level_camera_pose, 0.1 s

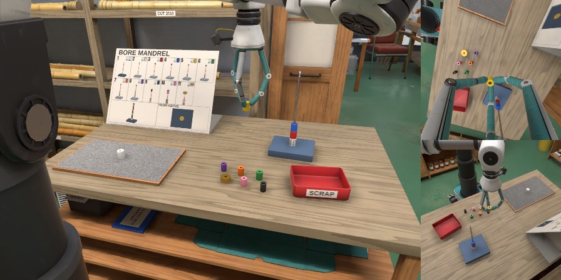R 93 273 801, 0 100 0, 46 0 89, 13, tips 0 -15 198, 10 6 198, -11 6 198. Camera 1210, -1 43 90, 100 2 0
R523568450500600500546500589013t500500500i500500500m500500500

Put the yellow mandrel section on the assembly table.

R512585447500600500546500589000t500513496i485488493m515490493
